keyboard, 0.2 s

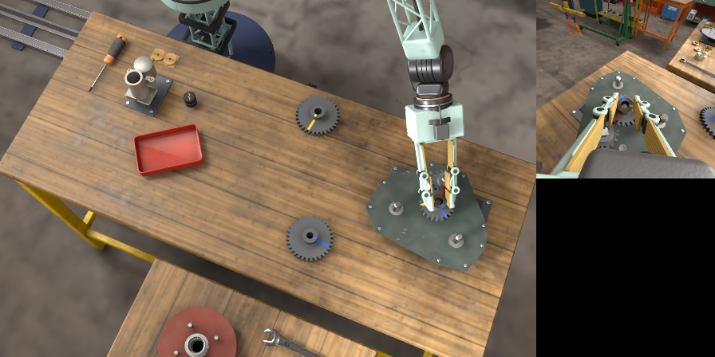R 361 1495 519, 12 64 -76, -99 1 -15, 37. Camera 1604, -4 93 36, 100 5 0

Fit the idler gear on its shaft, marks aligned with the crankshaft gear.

> f9 x11
